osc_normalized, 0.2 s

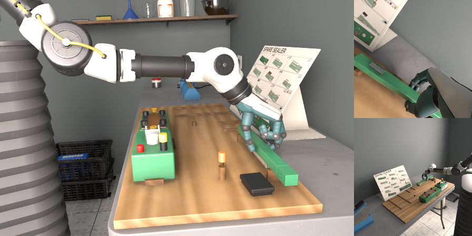R 579 -468 57, 0 0 -100, 92 -39 0, 25, tips 15 27 124, 24 67 125, 6 67 125, -10 40 66, -21 39 60. Base. Camera 119 -956 315, 43 86 -27, 89 -45 -5

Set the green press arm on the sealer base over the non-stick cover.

[0.000, 0.000, 0.000, 0.000, 0.000, 0.000, 0.86, 0.004, 0.035, -0.006, 0.000, -0.013, 0.000, 0.000, -0.010, 0.000, 0.000, 0.000, 0.000, 0.000, 0.000, 0.000, 0.000, 0.000, 0.000]
